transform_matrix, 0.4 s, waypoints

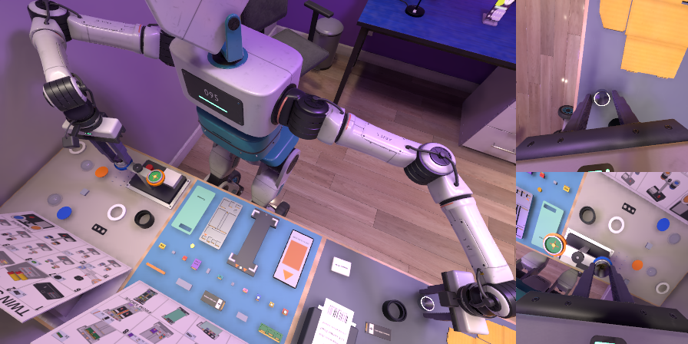R 391 -191 165, 0 0 -100, 47 -88 0, 34. L 181 774 19, 0 0 -100, 88 48 0, 49. Base. Camera 495 387 826, -41 -27 -87, -58 81 2
right matrix: 0.884 0.468 0.000 0.391 0.468 -0.884 0.002 -0.191 0.001 -0.002 -1.000 0.165; gripper: 0.034
left matrix: -0.477 0.879 -0.003 0.181 0.879 0.477 0.000 0.774 0.001 -0.003 -1.000 0.019; gripper: 0.049
base: 0.000 0.000 0.000

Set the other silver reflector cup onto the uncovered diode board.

right matrix: 0.888 0.461 -0.001 0.391 0.461 -0.888 0.002 -0.191 0.000 -0.002 -1.000 0.165; gripper: 0.044
left gripper: 0.031
